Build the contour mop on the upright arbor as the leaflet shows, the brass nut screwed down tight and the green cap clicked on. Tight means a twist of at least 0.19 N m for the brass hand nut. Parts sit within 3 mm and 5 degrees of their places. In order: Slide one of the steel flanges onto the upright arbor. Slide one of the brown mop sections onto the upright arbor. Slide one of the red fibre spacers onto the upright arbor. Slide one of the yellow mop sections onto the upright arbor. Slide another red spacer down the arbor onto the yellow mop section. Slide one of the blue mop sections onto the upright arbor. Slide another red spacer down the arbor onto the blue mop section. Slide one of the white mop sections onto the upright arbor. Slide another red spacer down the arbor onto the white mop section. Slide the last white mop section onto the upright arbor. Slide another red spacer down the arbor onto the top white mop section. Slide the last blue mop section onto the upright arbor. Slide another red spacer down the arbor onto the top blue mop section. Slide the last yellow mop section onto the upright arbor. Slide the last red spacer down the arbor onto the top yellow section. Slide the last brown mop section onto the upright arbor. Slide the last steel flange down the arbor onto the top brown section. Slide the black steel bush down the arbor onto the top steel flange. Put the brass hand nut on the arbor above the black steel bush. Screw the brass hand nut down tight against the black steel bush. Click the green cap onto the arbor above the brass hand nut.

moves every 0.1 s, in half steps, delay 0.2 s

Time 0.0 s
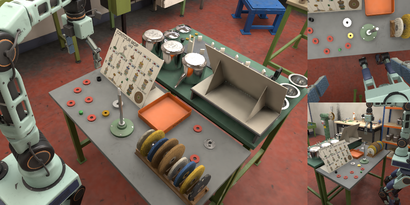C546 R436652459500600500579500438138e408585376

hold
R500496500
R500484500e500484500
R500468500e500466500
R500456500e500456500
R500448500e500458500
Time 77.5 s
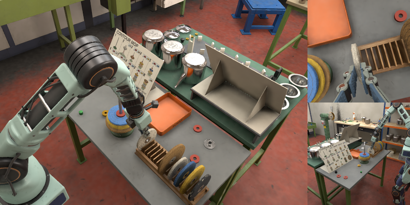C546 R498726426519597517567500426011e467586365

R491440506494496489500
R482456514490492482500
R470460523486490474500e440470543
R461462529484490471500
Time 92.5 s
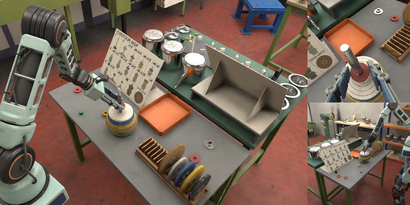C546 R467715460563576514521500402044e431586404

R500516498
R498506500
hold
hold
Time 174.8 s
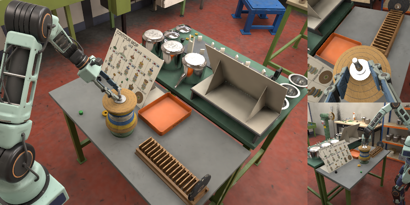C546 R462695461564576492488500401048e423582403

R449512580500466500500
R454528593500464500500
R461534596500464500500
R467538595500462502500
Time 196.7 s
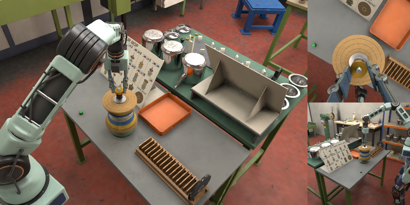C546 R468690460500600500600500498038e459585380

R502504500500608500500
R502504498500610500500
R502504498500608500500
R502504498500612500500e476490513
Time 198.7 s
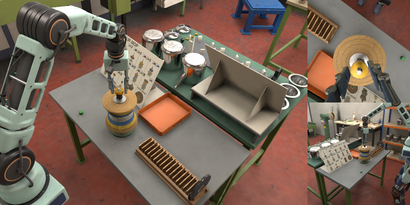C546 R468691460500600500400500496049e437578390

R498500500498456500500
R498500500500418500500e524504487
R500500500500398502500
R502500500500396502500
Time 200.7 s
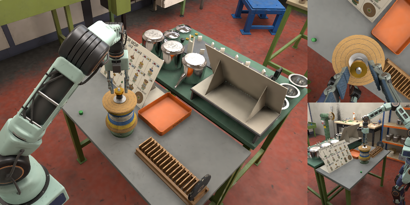C546 R468690460500600500598500520049e462587379

R500500500500398500500
R500502502500398500500
R500500500500398500500e529530494
R500500500500396500500
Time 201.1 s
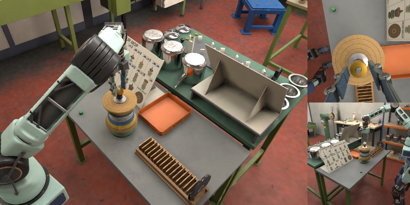C546 R468690460500600500555500584049e468592376

R500500500500394500500
R498500500500396498500e523530495
R500500500500396498500
R500500500500402500500
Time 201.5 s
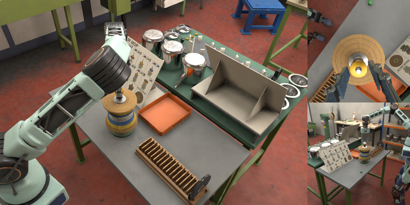C546 R468690460500600500490500599049e474598375

R500500502500438500500
R500500500500478500500
hold
hold
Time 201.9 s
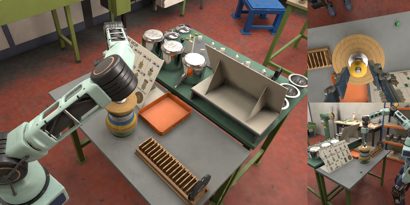C546 R468690460500600500424500565049e478604374

R500500500500502500481
hold
hold
hold
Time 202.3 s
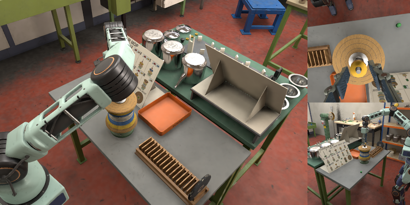C546 R468690460500600500424500564046e478604374

hold
hold
R498500500500506500500
R498500500500544500500e494492501
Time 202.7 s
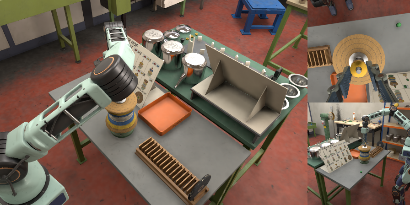C546 R468690460500600500424500565039e478604374

R498502500500584500500
R498502500500602500500
R498502500500604502500e478472504
R498502500500602502500
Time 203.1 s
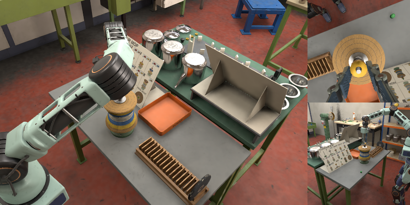C546 R468690460500600500440500580039e476601375

R498502502500604500500
R498502502500604500500e475474507
R498502502500604500500
R498502502500604500500
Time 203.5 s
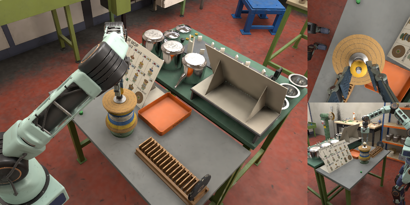C546 R468690460500600500524500597039e471595376

R498502502500602500500e473478508
R498502502500604500500
R500502502500606500500
R500502502500606500500e471482510
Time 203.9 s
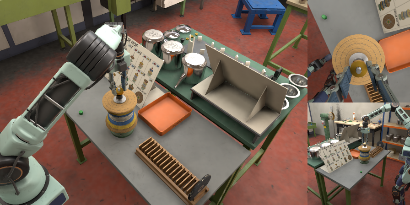C546 R468690460500600500586500551039e465589378

R500502502500604500500
R500502502500604500500
R500502502500604500500
R500502502500602500500e476486511
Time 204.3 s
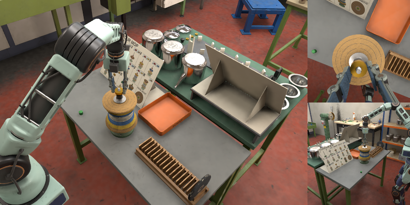C546 R468690460500600500597500474039e458585380

R502502502500602500500
R502502502500604500500
R502502500500606500500
R502502500500604498500e475492509
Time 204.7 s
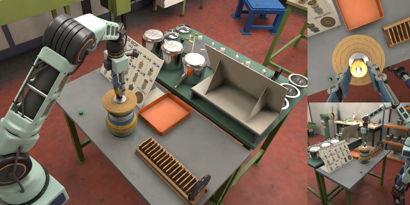C546 R468690460500600500550500414039e452582383

R502502500500604498500
R502502500500602500500
R502502500500604500500
R502502500500604498500
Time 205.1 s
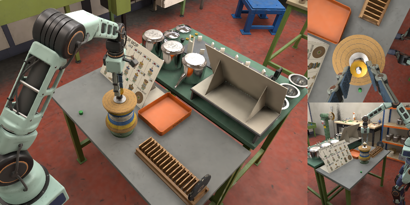C546 R467690460500600500473500404039e446580386

R502502500500606498500e478496511
R502502498500604498500
R502502498500598500500
R502502498500560500500
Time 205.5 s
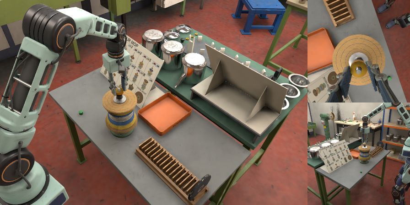C546 R468690460500600500413500451039e441579388

hold
hold
hold
R502502498498500498515
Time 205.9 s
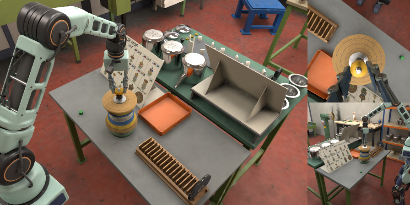C546 R468690460500600501400500496039e438578390

R502502498498500498510
R500502500500498500500
hold
R500500500500476500500
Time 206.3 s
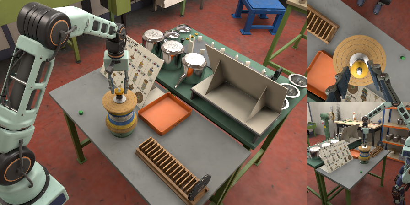C546 R468691460500600500400500497049e437578390

R500498500500434500500
R500500500500404500500
R500500500500396500500e530504486
R500500500500396500500
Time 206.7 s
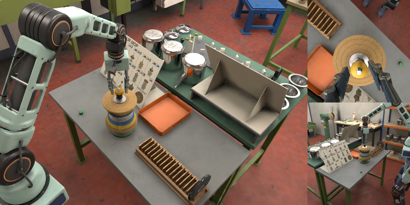C546 R468691460500600500402500483049e439578389

R500500500500396500500
R498500500500394500500
R498500500498396500500
R500500500498398500500e532512487
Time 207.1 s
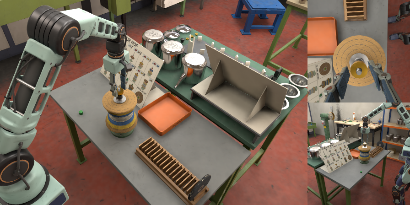C546 R468691460501600500451500413049e444579386

R500500502500394502500
R502500500500398502500
R500500500500398500500
R498502502500396500500
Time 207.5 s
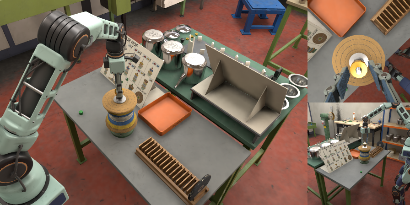C546 R468691460500600500518500402049e451581383

R500500500500396500500e532516487
R500500500500396500500
R500500500500398500500
R500500500500396500500
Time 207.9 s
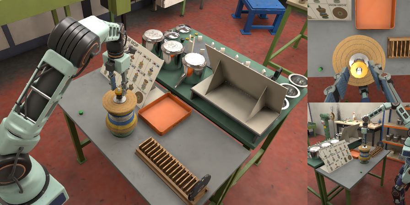C546 R468691460500600500588500453049e456584381

R500500500500396500500e532524489
R500502500500396500500
R500500502500396500500
R500500500500396498500e529524492
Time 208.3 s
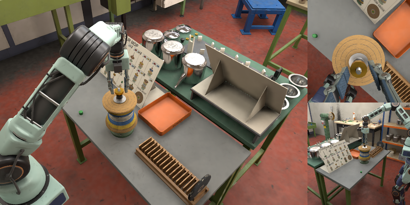C546 R468690460500600500598500519049e463588378

R500500500500396498500
R500500500500398500500
R498500500500396500500e529530492
R500502500500394500500
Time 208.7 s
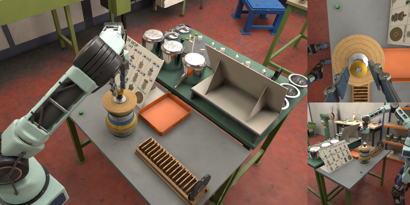C546 R468691460500600500555500584049e469593376

R500502500500396500500
R500500500500396500500
R500500500500396500500e523532495
R500500500500418500500
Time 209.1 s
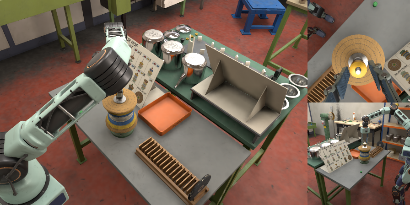C546 R468691460500600500470500595049e475600375

R500500500500462500500
R500500500
R500500500500500500500
hold
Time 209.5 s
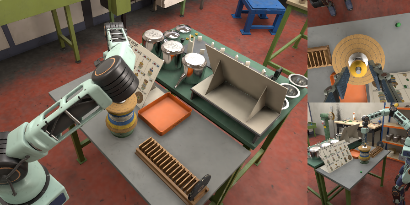C546 R468691460500600500424500564049e478604374

hold
R500500500500500500481
hold
hold
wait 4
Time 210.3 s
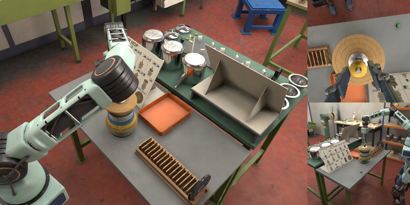C546 R468691460500600500423500564046e478604374

hold
R498500500500524500500
R498500500500566500500e488484502
R498500500500596500500
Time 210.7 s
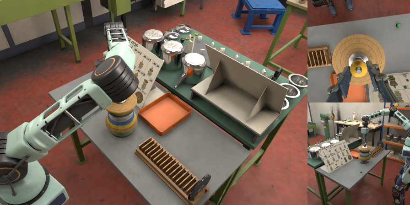C546 R468691460500600500423500564039e478604374

R498500500500602500500
R498502500500604500500e477472507
R498502502500604500500
R498502502500606500500
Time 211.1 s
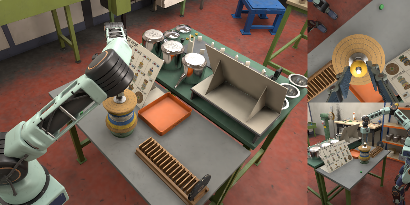C546 R468691460500600500475500597039e474599375

R498502502500606500500e475474507
R498502502500604500500
R498502502500604500500
R498502502500602500500
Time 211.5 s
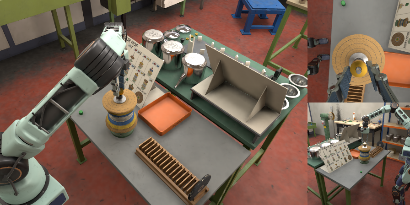C546 R468691460500600500552500585039e469593377

R500502502500604500500e473480510
R500502502500606500500
R500502502500604500500
R500502502500604500500
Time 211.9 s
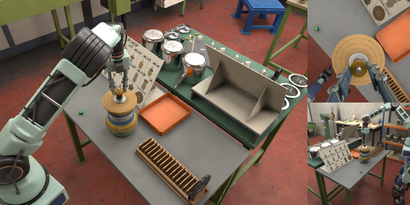C546 R468691460500600500597500524039e463588379

R500502502502606500500e473486510
R500502502502606500500
R502502502500604500500
R502502502500604500500
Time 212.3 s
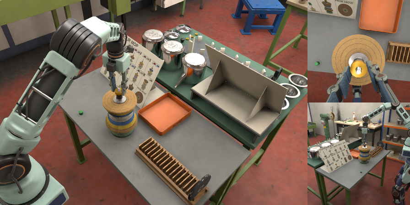C546 R468691460500600500585500447039e456584381

R502502502502604500500
R502502500502604500500e475490509
R502502500500604498500
R502502500500602498500
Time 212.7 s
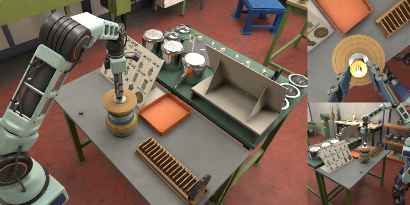C546 R468691460499600500522500402039e450581384

R502502500500604498500
R502502500500606500500e480494510
R502502500500604498500
R502502498500604498500
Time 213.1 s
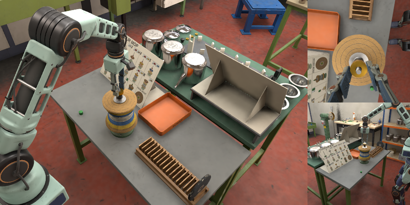C546 R467691460500600500455500411039e444579387

R502502498500604498500
R502502498500582498500
R502502498500540498500
hold
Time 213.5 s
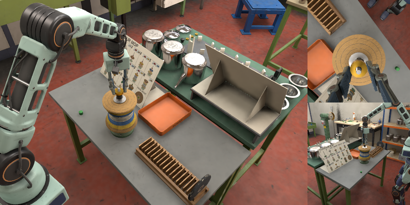C546 R468691460500600500402500478039e439578389

hold
R502502498500500500515
R502502498500500500510
R500500500500498498500
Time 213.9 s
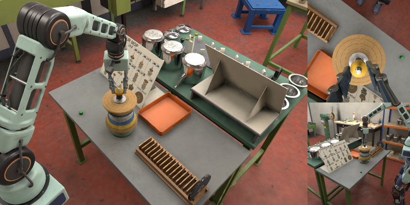C546 R468691460500600500400500496039e437578390

hold
R498500500500492500500
R500500500500456500500e517502492
R502500500500416500500
